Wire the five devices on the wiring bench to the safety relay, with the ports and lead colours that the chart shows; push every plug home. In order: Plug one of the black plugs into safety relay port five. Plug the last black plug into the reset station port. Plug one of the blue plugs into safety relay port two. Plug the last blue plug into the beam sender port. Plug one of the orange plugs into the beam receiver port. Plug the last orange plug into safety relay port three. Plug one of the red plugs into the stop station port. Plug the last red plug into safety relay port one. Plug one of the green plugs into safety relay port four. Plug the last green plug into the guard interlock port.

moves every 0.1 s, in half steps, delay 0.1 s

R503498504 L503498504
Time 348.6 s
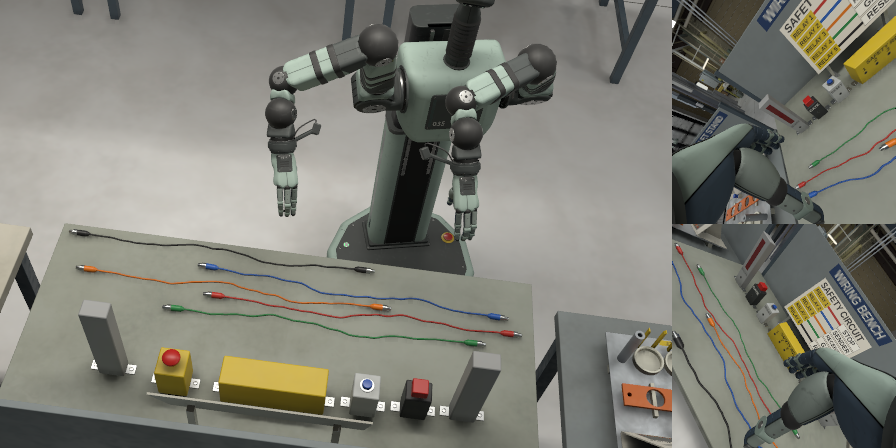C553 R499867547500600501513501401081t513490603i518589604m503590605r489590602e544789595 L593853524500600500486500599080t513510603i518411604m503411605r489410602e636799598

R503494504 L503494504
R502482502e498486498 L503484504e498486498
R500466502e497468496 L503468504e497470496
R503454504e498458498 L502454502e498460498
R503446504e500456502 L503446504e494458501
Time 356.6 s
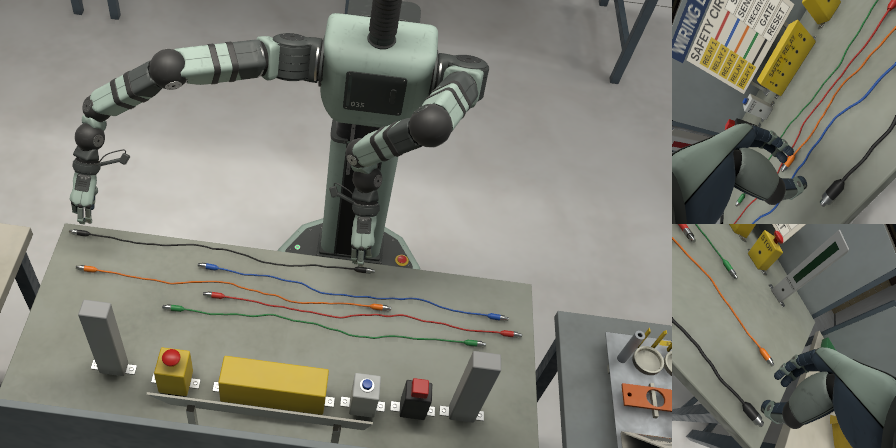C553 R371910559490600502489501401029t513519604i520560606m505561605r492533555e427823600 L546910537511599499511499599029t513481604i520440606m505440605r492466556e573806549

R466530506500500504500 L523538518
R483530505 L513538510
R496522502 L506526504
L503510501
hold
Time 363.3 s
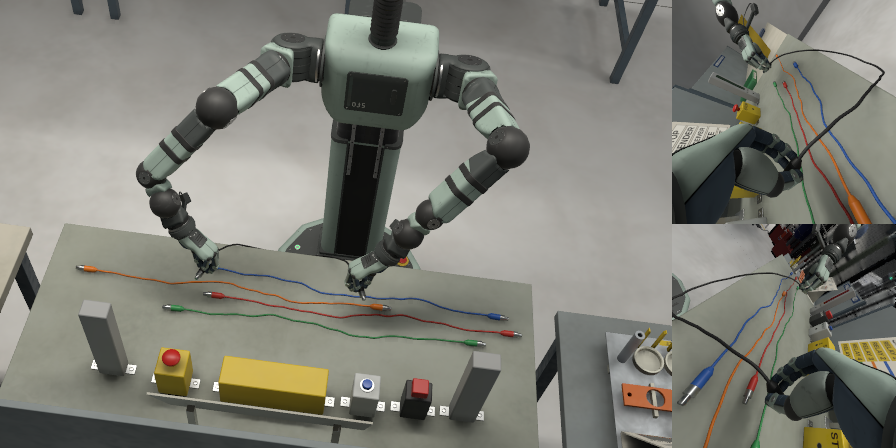C553 R452908522495599487593500463010t513528605i520551606m506551606r491536547e458812564 L544907512502599486599501516010t513473604i520450606m505450606r492464547e615810543

R582500467498466501500 L500502476500534500500e487518495
R567500473498472501500 L500502480500528500500e482516495
R549500481500478500500 L501500487499520498500e487516495
R528500490500488500500 L501500493497512499500e489512496
hold
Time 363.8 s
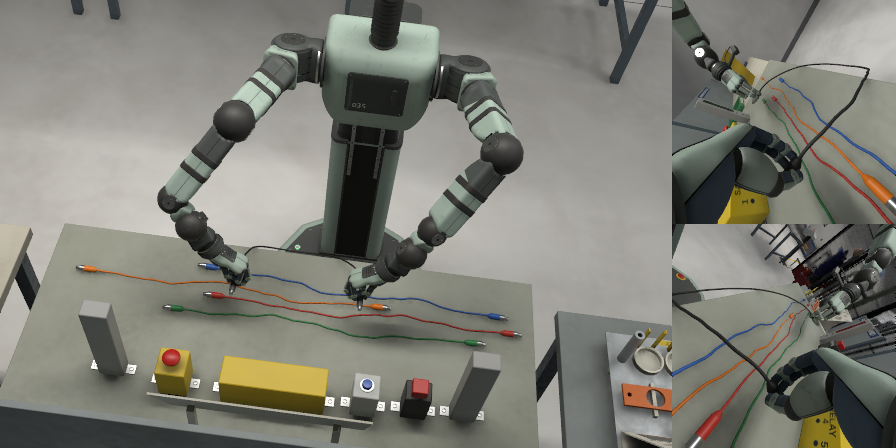C553 R470908514498599486599500488010t513528605i520551606m506551606r491536547e468816558 L544908506499599486599500490010t513473604i520450606m505450606r492464547e612813542

hold
R502498504500500500500
R502498504
hold
B503501500
B512504500
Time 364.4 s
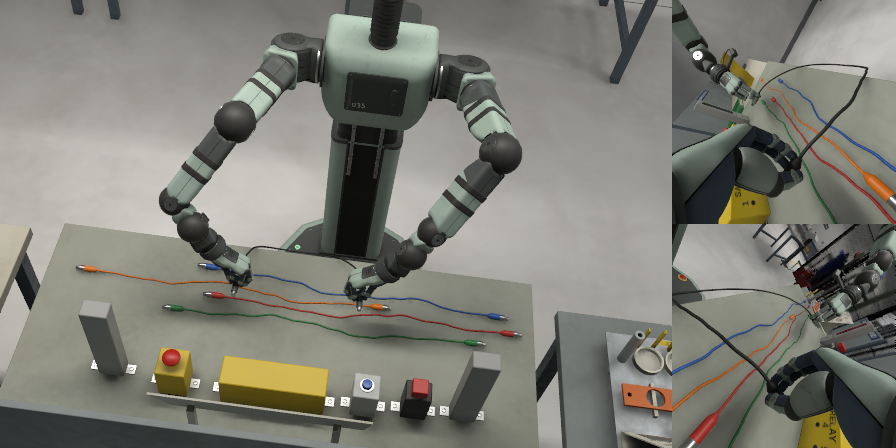C553 R470908514498599486599500489010t513528605i520551606m506551606r491536547e469816557 L544908506499599485599500490010t513473604i520450606m505450606r492464547e612813541

B523507500
Rt501515495m499492496 B533510500
L503504492503502501500 B539512501
B542513501
L502496504500500500500 B540513501
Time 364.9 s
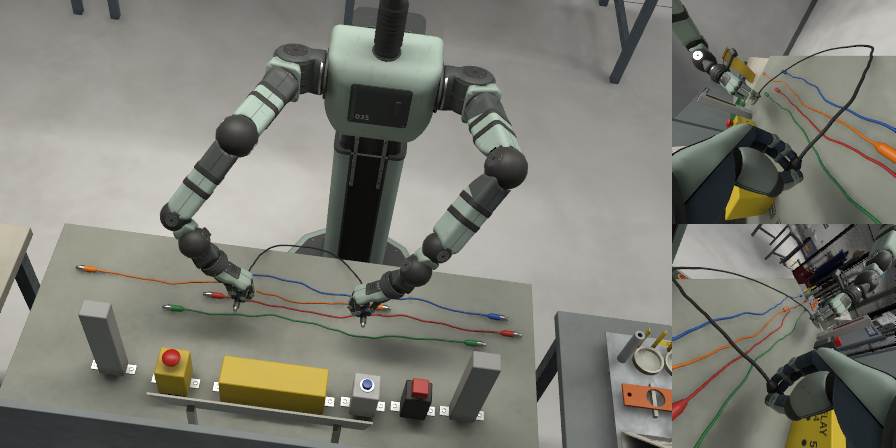C553 R473909497498599486599500489010t513528605i520551606m506550606r491536547e472816539 L547909489498599486599500489010t513473604i520450606m505450606r492464547e615814523

B534511500
B525508500
B514504500
hold
hold
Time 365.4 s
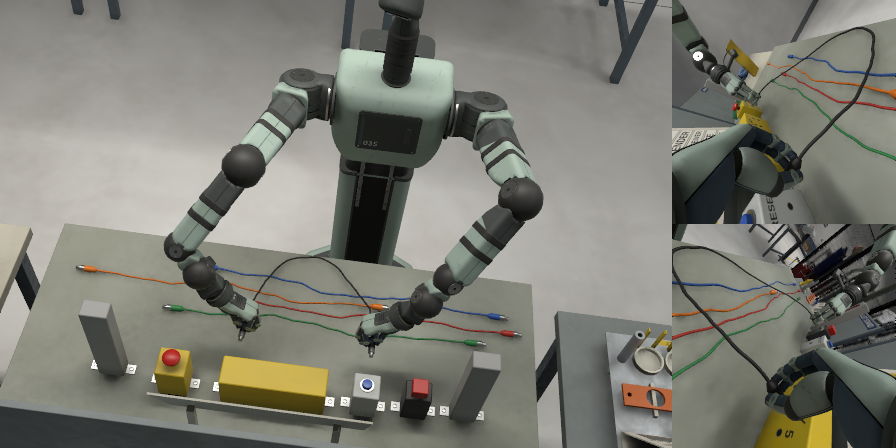C553 R476909483498599486599500489010t513528605i520551606m506550606r491536547e475815527 L550908475498599486599500489010t513473604i520450606m505450606r492464547e618813512

L500498504
hold
hold
hold
hold
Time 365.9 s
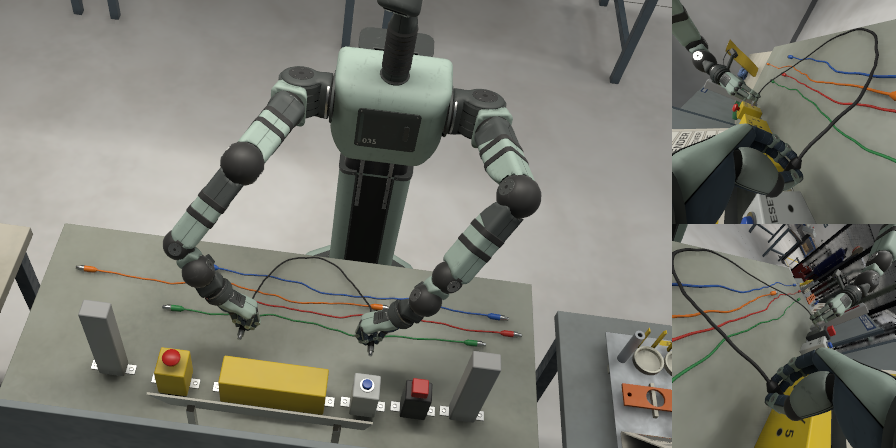C553 R476909484498599486599500489010t513528605i520551606m506550606r491536547e474816528 L550908476498599486599500489010t513473604i520450606m505450606r492464547e618813512

hold
hold
hold
hold
R500526489500496500500 L500528489500504500500
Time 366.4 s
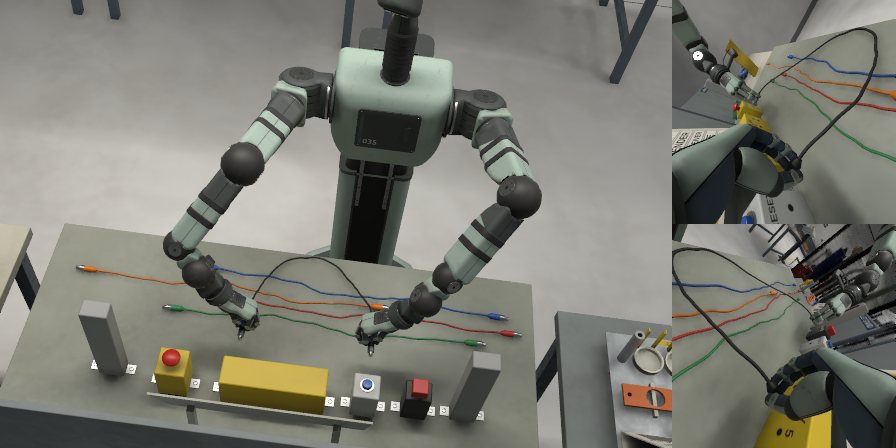C553 R476908484498599486599500489010t513528605i520551606m506550606r491536547e475816528 L550908476498599486599500489010t513473604i520450606m505450606r492464547e618813512

R499550477500492500500 L498554475500508500500
R497556468500490500500 L497560467500508500500
R497546467500492500500 L495548467500506500500
R498528475 L498528475
R498508481498500501500 L501510482
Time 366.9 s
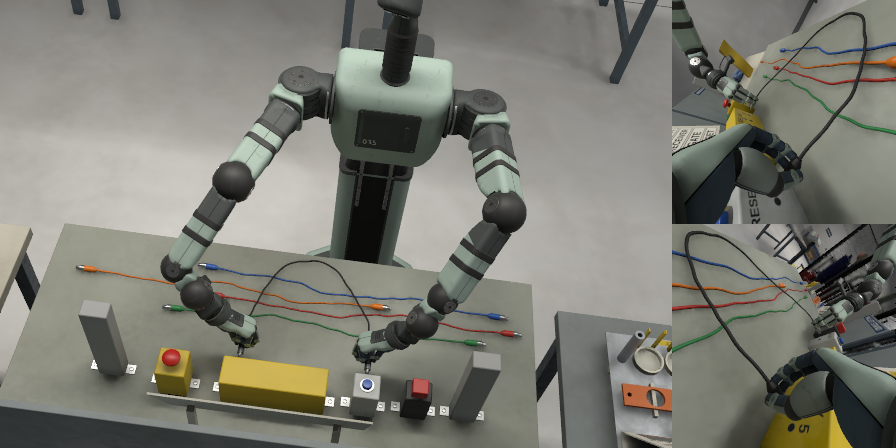C553 R475920477500599487600500495010t513528605i520551606m506550606r491536547e469834530 L549920469498599486599500484010t513473604i520450606m505450606r492464547e612825510

R502496488 L502500488498500501500
R501496493 L502498490
R504496494498500501500 L501498491
R502498495 L501498491
R501496493 L501498491
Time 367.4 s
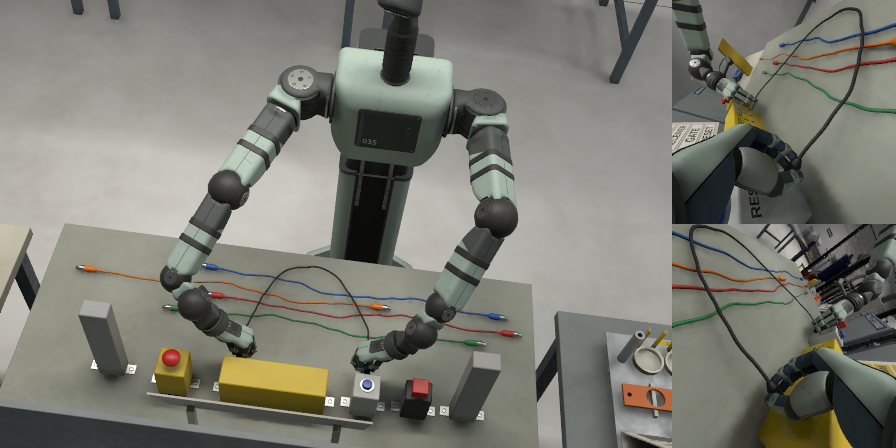C553 R474921472499599486600500495010t513528605i520551606m506550606r491536547e466845533 L549921465498599486599500484010t513473604i520450606m505450606r492464547e609829510

R501496493 L501498491t501487496m500506497
L501498493t500486496i498509497m500507497
Lt500485495
R505496496
hold
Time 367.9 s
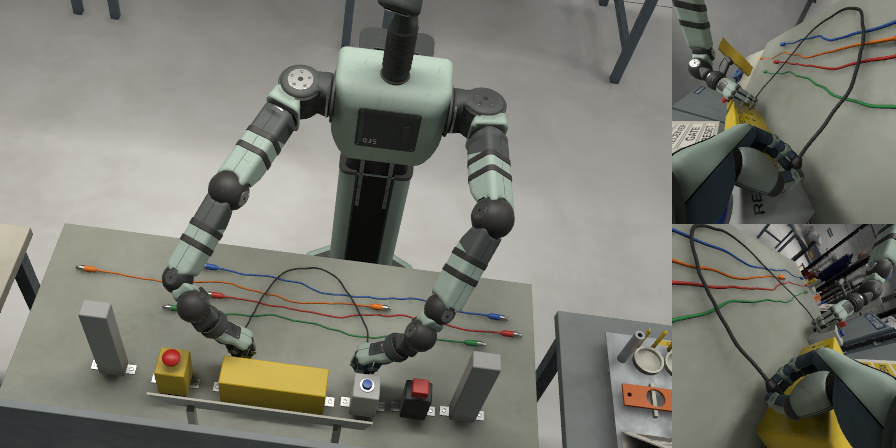C553 R474921472499599486600500495011t514528605i520551606m506550606r491536547e466846534 L548921464498599486599500483010t514473605i520450606m505450605r492464547e608830510

R504496498
Rt501518493i498491497m499491496 Lt500482493i498511496m499508496
R504498498494500501500t502527487i497486494m499486493 L503498497494500501500t501472487i497516493m499512493
R504496498487500501500t503531485i497484493m499485492 L502498495487500501500t502469484i497518492m499514492
R503494497487500501500t502530485m498484492 L503496492487498501500
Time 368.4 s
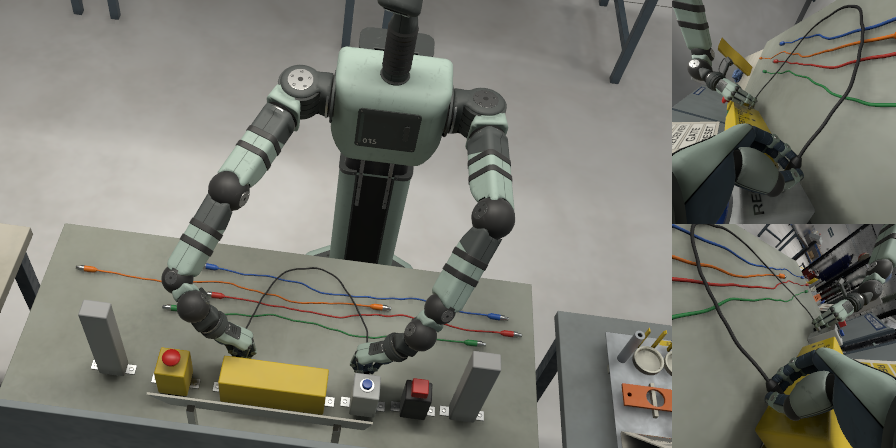C553 R474921471499599484600500495009t515529604i520551605m507550605r491536547e466846534 L548922464497599484599500483009t514472604i519450606m505451605r492464547e608830510

R502494495492500501500e502504499 L504496490490498502500
R500494489494500501500 L504496485t501470485i495518492m498514493
R497494484 L505496481496500502500
R496494480 L505496476
R494496476 L508498473m501516491
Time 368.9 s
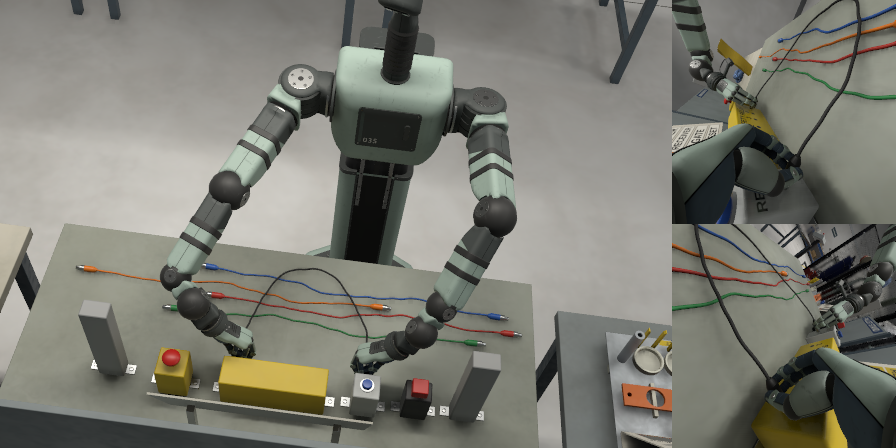C553 R473921470499598479600500496009t516530604i520552605m504551606r491536547e466847534 L548921463496598479598500483008t515471604i516449605m503450605r492464547e609830510

R495498478 L508498468
R494496476t499528486i497482493m500483491 L510498467t498472486
R495496478496504502500t501528485i497482493 L511500469t500471485i501518492m504513493
hold
R496498480
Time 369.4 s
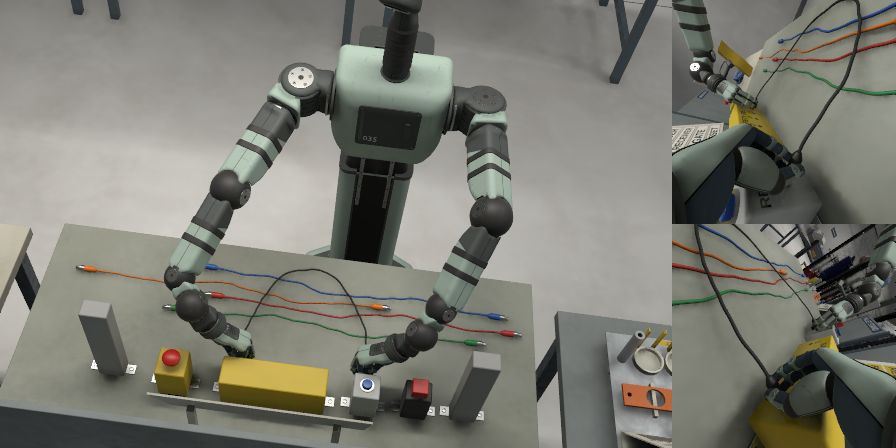C553 R473920469499598479600500496009t517531604i522553606m504552606r491536547e466849534 L548921462496598479598501482007t520469604i515448606m501451604r492464547e607832510

hold
hold
R498498481 L507502475
R500498480 L506502473
R496498480 L510500472
R491498480 L516500471
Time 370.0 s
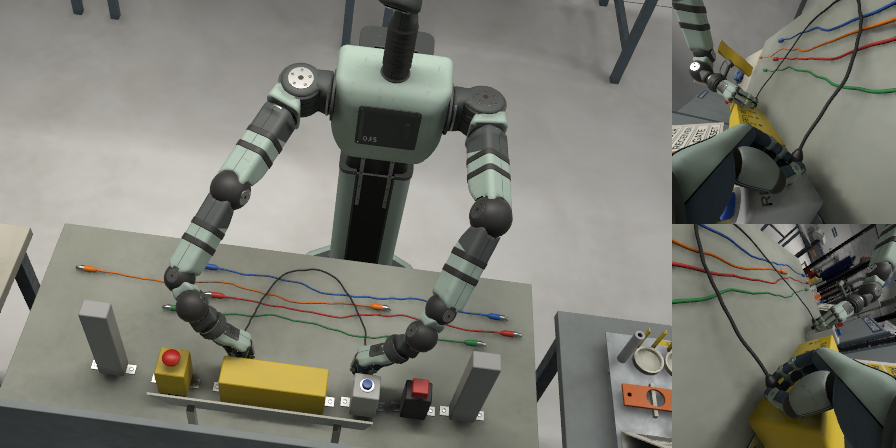C553 R473920469499598479600500496009t518531603i522553606m504552606r491536547e466849534 L548921461496598479598501482006t522469603i515448605m502451604r492464547e607832510

hold
R495498478 L512502471
L510502472
hold
hold
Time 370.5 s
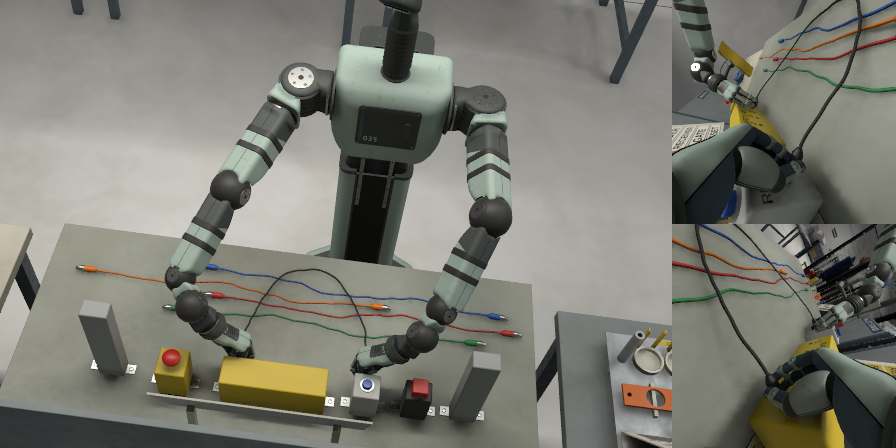C553 R473920469499598479600500497009t519532603i522553606m504552606r491536547e466849534 L548921461495598479598501482006t522468603i515447605m502450604r492464547e607833510

R500498489t498523489i495483494m500484492r500500499 L508502483t497486495i502512497m502508497
R503498501t497520491i496485495m500485493 L504502494t500499500i500501500m500501500
R508498508t497519492i497486495m500486494 L504502500t500501500i499500500m500499500
R507496512t497518493i498487496m499488495 L504500505i499499500
Rt497518493i497489496 L503500507i499499500m499499500
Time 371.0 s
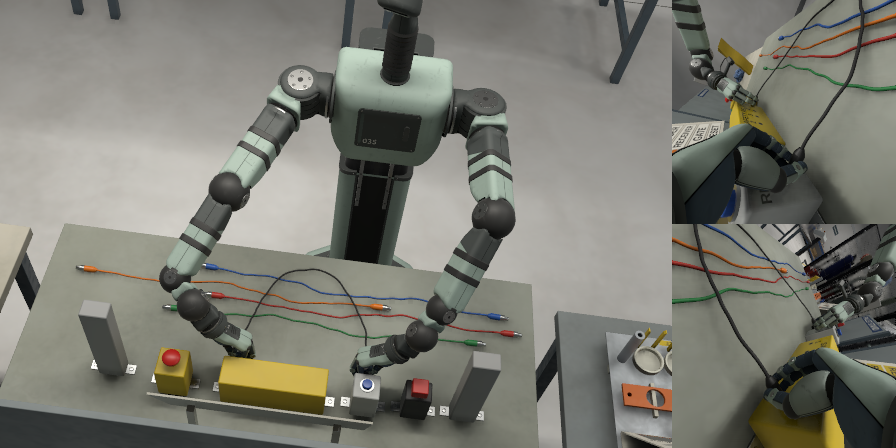C553 R473921469498597477600501495009t517530604i521552606m505551606r491536547e466846533 L548921461496598478599500483010t523470604i514446606m502449605r492464547e608830510

Rt498518493m500490496 L503500507t499500500i500499500m499499500
R506496508t499517493i498490497 L502502514t498504499i499495499m499495500
Ri499491497m500491496 L502506519t494508500i502496499m500493500r500501504
L502504514t491509500i504497499m502494500r500502505
L501498508t493505501i503500500m502498500r500502506
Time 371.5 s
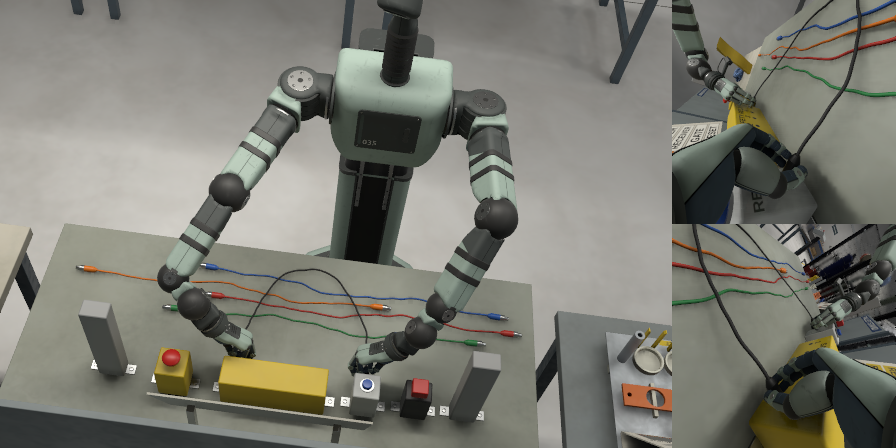C553 R473921469498597477600501495010t516529604i520552606m505551606r491536546e466845533 L548922463497597478599500484023t517477604i516441605m502442605r492465550e609829510

Li503502501m503501501r500501505
Rt500517494 Lt498500501
Rt501521491i498490496m500490495 Lt499499500i502500500m502500500
Rt502528486i498486495m500486493 Lt499496500i501503499m501503499
Rt503530484i498485494m500485492 Lt499495500i501506500m500505500
hold
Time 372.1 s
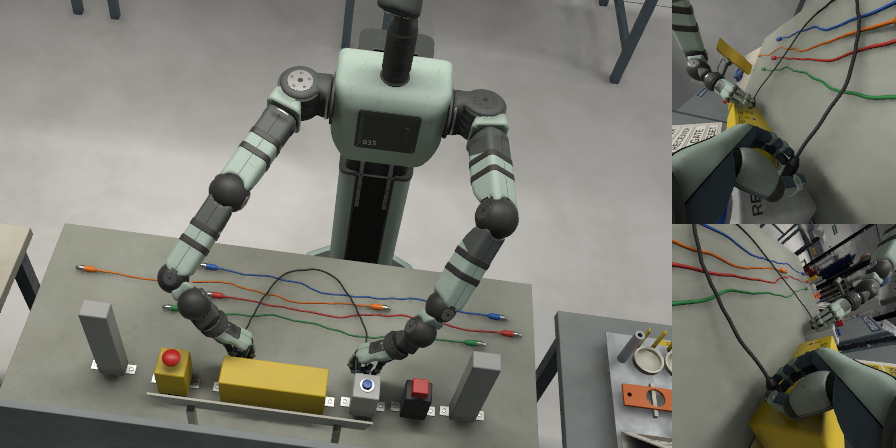C553 R474921469498597477600501495009t516530604i520552606m505551606r491536546e466845533 L548922464497598478599500484020t513477604i520444605m505444605r492466555e609828510

L503498503t500496500i500505500m500505500
Lt500496500i500506500m500505500
Lt500501500i500502500m500505500
Lt501494499i499504499m500502499
Lt502482494i498509496m500507496r500500498
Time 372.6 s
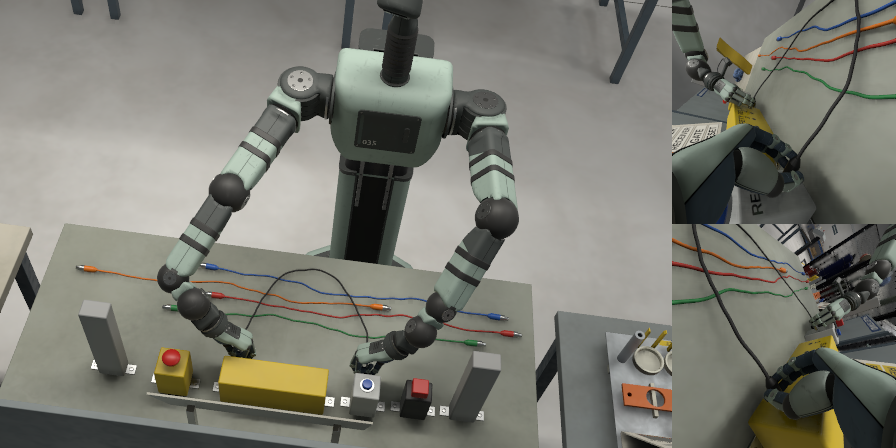C553 R473920469498597477600500495009t517530604i521552606m507551606r491536546e466845533 L548922464496598478599500484013t512475605i520450606m505450606r492466555e609828510

Lt504471487i497513494m499511493
Lt504470485i497515493m499513493r500500497
Lt503470485i498516493m499513493
Lt503472486m500514493r500500498
L502496504r500500498
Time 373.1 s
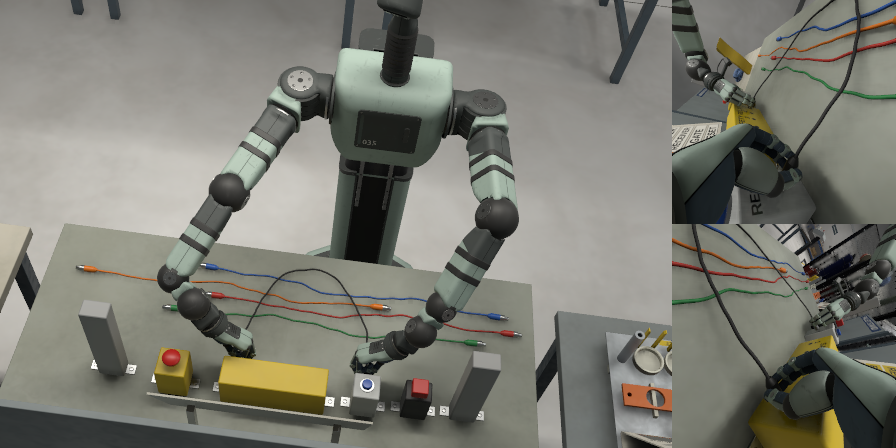C553 R473920469498597477600500495009t517530604i521552606m507551606r491536546e466845533 L548922464496598478599500484008t513471604i522451605m504450605r492466552e609828510

L503496501i494514494r500500498
R504498509t503529485m497484492 L504496498
R503498507 L507496495r500500498
R502496506t504530484m500485493 L506496489
R502498504m504489495 L506498484t503473487i498517493r500499498
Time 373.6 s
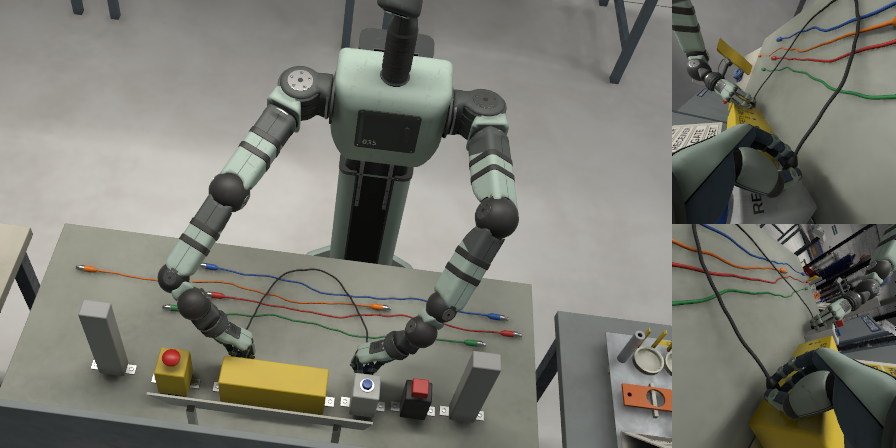C553 R474920469499597477600500495008t517530604i521552606m500550605r491536546e466846533 L549922463496598478599500483008t513470604i519450606m506450605r492466549e609828510

R501500502 L507498480
R502500504t502529484m501487494 L505498476
L506498478t500474488r500499499
hold
Rm500485493
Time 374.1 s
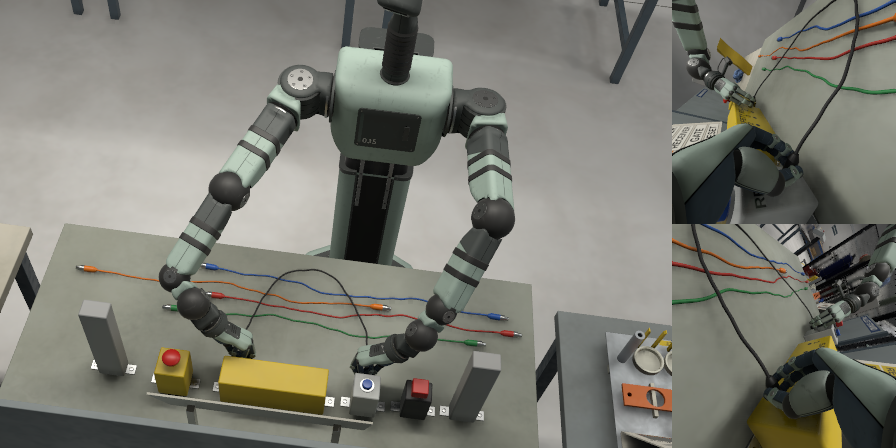C553 R474920469499597477600500495008t519531604i521552606m505551606r491536546e466846533 L549922461496598479599500483008t516470604i521450606m507449605r492465547e608831510

hold
Rt501526487i497485495m499486493 Lt498476489i497515494m498514494r500499500
R503500507t500524489i497487496m497487494 L505494496t497479491i497514494m498512494
R503500512t500521490i497489496m497488494 L503494501t497482493i497513495m498511495
Rt500520491i497489496m498489495 L500494504t497483494i497512496m498510496
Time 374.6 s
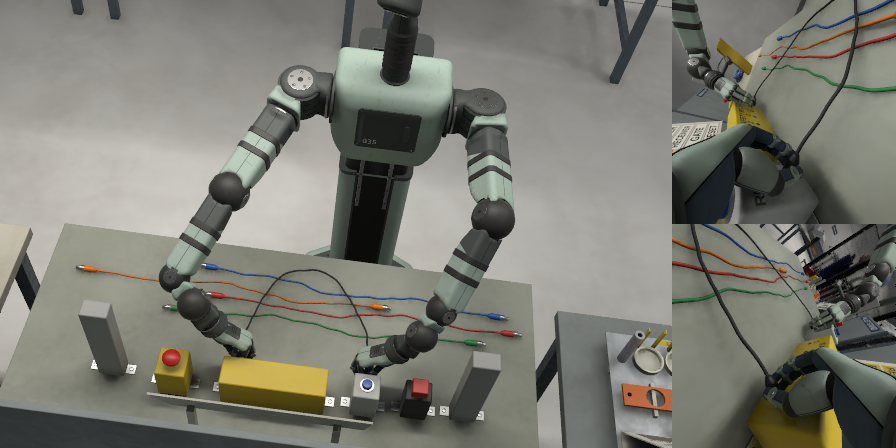C553 R474920469499597477600500495009t519530604i522553606m505551606r491536546e466846533 L549922462496598479599500483008t515471604i521450606m507449605r492464547e608830510

R503498512t500519492i498490496m500491496 L501494506t497484494i497511496
Rt500518493i498490497m501492497 L501494506t498484494i498510496
Rt501517493i498491497 Lt498484494i498509496m499509496
Lt498485494
Lt498485495
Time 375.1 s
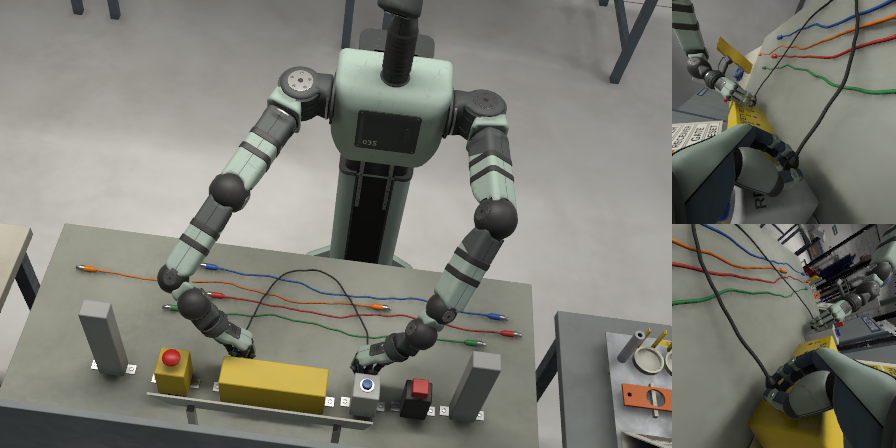C553 R474920469498597477600500495010t518530604i521553606m505551606r491536546e466845533 L549922462497597478599500484009t513472604i520451606m506450605r492464547e609829510

R504498509t500513495i499494498m500494497 Lt499489497i499506498m499506498
R503498507t500504499i500498500m500498500 L501496502t500496499i500502499m500502499
Rt500499500i500501500m500501500 L500496500t501500500i500499500m500499500
R502498506 L500496500t500500499
Ri500501500 L502498499t499500500i500499500m500499500
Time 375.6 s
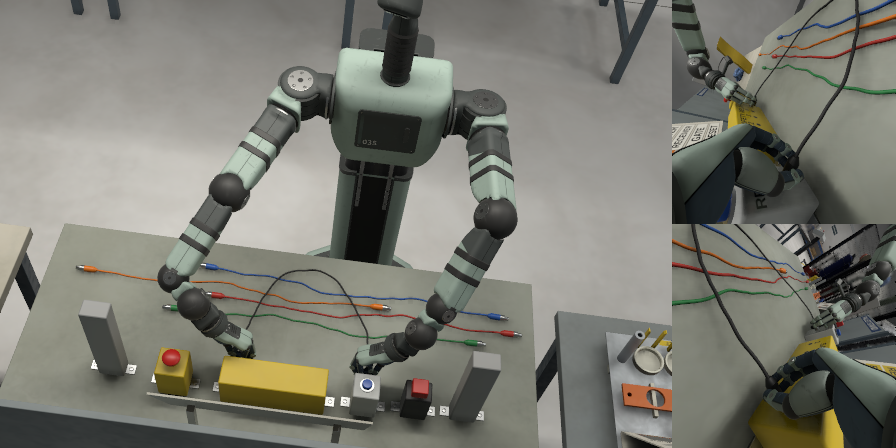C553 R473920469498597477600500495012t518528604i521554606m505552606r491536546e466846533 L548922462497597478599500484011t514473605i520449606m506449605r492464547e609829510

Rt500499500i500501500m500501500 Lt499500500i500499500m500499500
R505496507t500497500i500503500m500503500 L502498504t499502500i500497500m500497500
R510490518500498500500t498493500i500505499m500507499r500499503e508470488 L503488516t499506500i500493500m500494500r500501502
R511478530t497492500i499506499m500508499r500499504e519436474 L505476528t499509499i500492500m500493500r500501504e516476502
R507468541500504500500t496494500i499503499m500505499r500499504e530414470 L512468538500498500500t499506500r500501504e528464505
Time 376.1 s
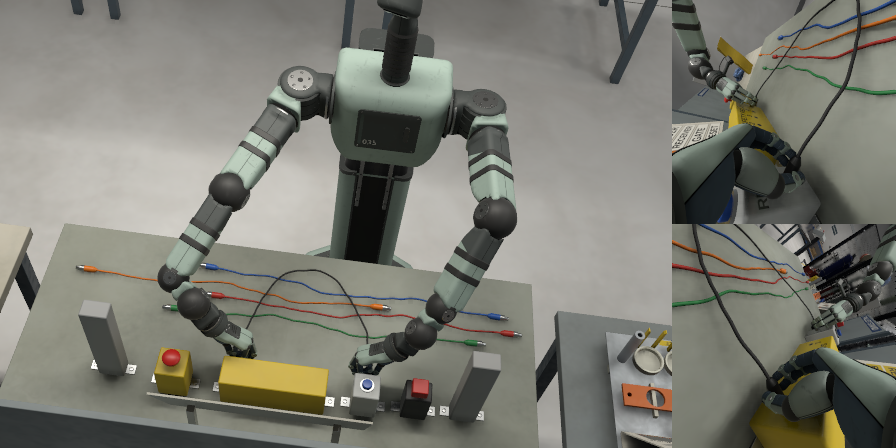C553 R474920471499597478600500496022t517523604i521558606m505558606r491535548e468839530 L548920463497597478599500484021t513478605i520444606m506444605r492464548e610826510

R504460550502510499500i499501500r500499505 L521460545500492500500t500502500m499497500r500501505e539454505
R503456558502514499500t498498500r500499504 L528454549500488500500r500501504
R495462559502520499500m500499500r500499504 L540460548503482501500t500499500r500501504
R486470558502530499500t499499500e508428508 L555468542503472501500
R482480555502536499500e488432518 L563478536503466501500
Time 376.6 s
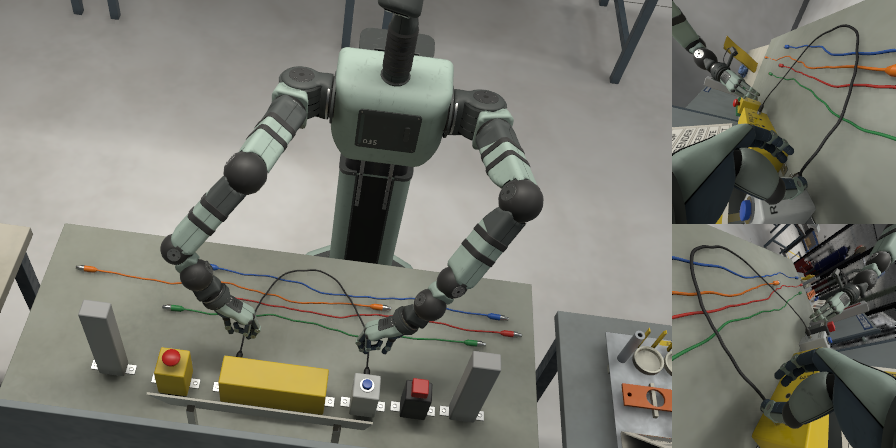C553 R473910484496598478598500483029t514519604i520560605m505561605r491534555e477815527 L556910475499598478600500495029t513482604i520440606m505440605r492466555e624812513

R486490554503538497500 L566488533503466503500
R484498550503538497500 L566496533503466503500
R482500549503538497500 L567502530503464501500
R482500549502538499500 L565500529503464501500
R482498549502538499500 L565500531503464501500
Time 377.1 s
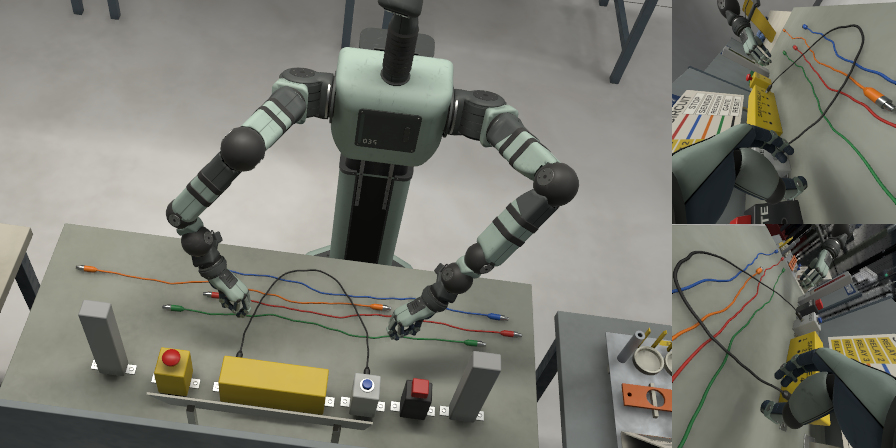C553 R468908497491598482586499449029t513518604i520560605m505560605r491533555e474805531 L574908483504598481596501528029t513481604i520440606m505440605r492466555e641808520

R484498548501538497500 L565498531503466501500
R483498546501538497500 L565500531501466502500
R481500547503538497500 L565500531501464502500e558508538
R481498547503538497500 L565500529503464503500
R482498549502538499500 L566500528503464503500
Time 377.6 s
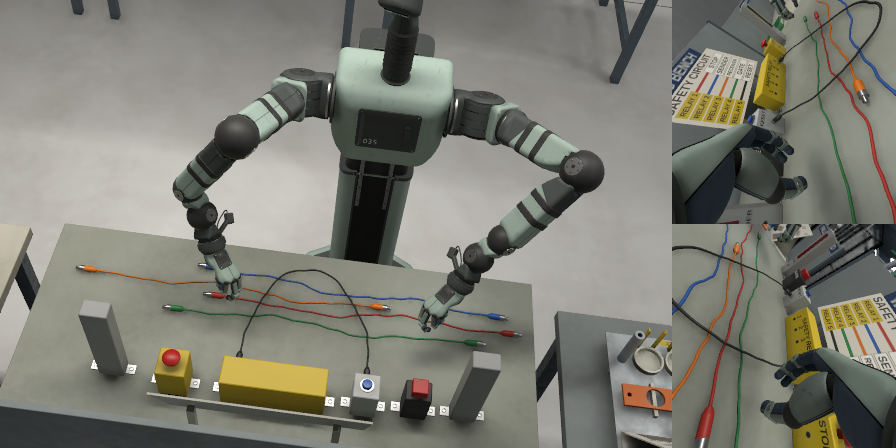C553 R463908510488599488563498422029t513518604i520560605m505560605r491533555e470801535 L591908491508598484581502558029t513481604i520440606m505440605r492466555e656809530

R482498549502538499500 L565500529503466501500
R481500547501538497500 L565500531503466501500
R479500548501538497500 L567498530503464501500
R479498548501538497500 L566498528503464501500
R481498547502538499500 L566500528503464501500
